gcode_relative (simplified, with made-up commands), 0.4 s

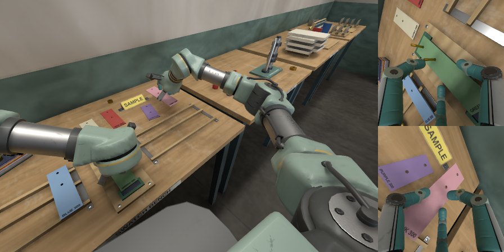R 721 -295 81, 66 12 -74, 52 -79 33, 41, tips 0 -32 146, 19 11 144, -26 19 147. L 478 -7 44, 60 13 -79, -17 -94 -28, 68, tips 0 42 147, 36 -21 147, -36 -21 147. Base. Camera 98 -47 465, 63 -39 -67, -53 -85 0

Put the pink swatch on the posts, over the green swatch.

T1 G91 G1 X-63.7 Y69.5 Z5.3 A0.2 B0.2 C-0.4 S26.5
T2 G91 G1 X-2.8 Y65.9 Z32.1 A0.1 B1.2 C-0.5 S72.5
T2 M100 (thumb) 0.0 3.7 0.0
T2 M100 (index) 1.6 -0.1 -0.4
T2 M100 (middle) -2.4 -1.2 -0.1
